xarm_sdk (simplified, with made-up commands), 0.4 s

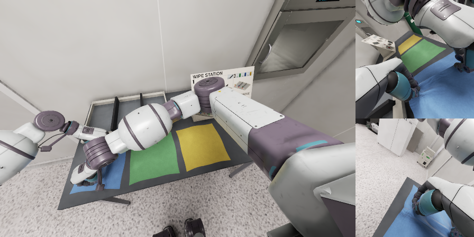R 392 304 45, 0 1 -100, 9 100 1, 0, tips 24 67 148, 29 84 153, 6 56 152. L 559 281 49, 3 -1 -100, 10 99 -1, 0, tips 20 -49 154, 31 -59 154, 5 -61 155. Base. Head -15 52. Camera 185 -19 643, 60 -16 -78, -26 -97 0
right.set_servo_cartesian([391.8, 303.8, 44.8, 179.5, 0.2, 174.8])
right.set_gripper_position(0)
right.move_thumb(23.6, 67.3, 148.4)
right.move_index(29.3, 83.9, 153.5)
right.move_middle(5.7, 56.4, 152.3)
left.set_servo_cartesian([558.7, 280.8, 49.0, -179.5, 1.7, 174.2])
left.set_gripper_position(0)
left.move_thumb(20.0, -48.7, 153.7)
left.move_index(30.7, -59.4, 153.9)
left.move_middle(5.2, -61.0, 155.2)
base.move(0.0, 0.0, 0.0)
head.move(-14.9, 51.6)

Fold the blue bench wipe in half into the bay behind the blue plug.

right.set_servo_cartesian([392.1, 304.1, 64.7, 179.6, 0.1, 174.8])
right.move_thumb(22.6, 68.4, 148.4)
right.move_index(29.3, 82.5, 152.9)
right.move_middle(6.0, 55.9, 151.6)
left.set_servo_cartesian([559.0, 281.7, 68.8, -179.5, 1.6, 174.1])
left.move_thumb(23.0, -65.5, 147.8)
left.move_index(28.8, -49.9, 149.9)
left.move_middle(6.7, -55.2, 151.7)
base.move(0.0, -0.1, 0.0)
